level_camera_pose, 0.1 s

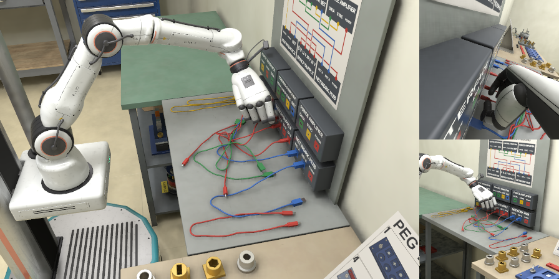R 184 717 1010, 35 94 2, 17 -4 -98, 8, tips 25 46 155, 25 88 158, 9 62 104, -14 58 93, -30 55 85. Base. Camera 775, -2 62 78, 100 3 0
R546679502535594502517496402008t500500500i500500500m500500500r500500500l500500500 B500500500

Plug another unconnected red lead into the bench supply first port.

R541677502535594502517496402006t499501500i500499499m500500501
